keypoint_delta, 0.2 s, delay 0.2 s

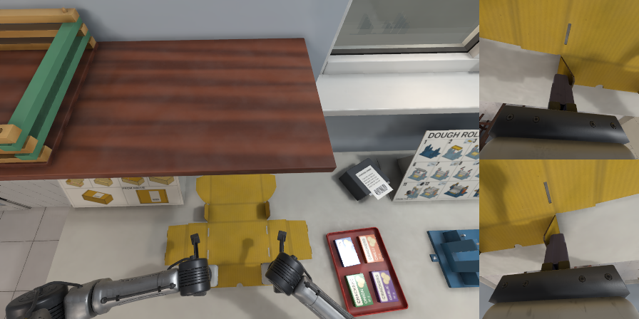R 110 784 -1, 0 100 0, 100 0 3, 0. L -110 785 -8, 0 100 0, 100 0 3, 0. Base. Head 0 63. Camera 845, 0 89 45, 100 0 0

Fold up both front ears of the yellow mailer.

R468531499499501501499501501 L532531501501501500501501500 B500500500
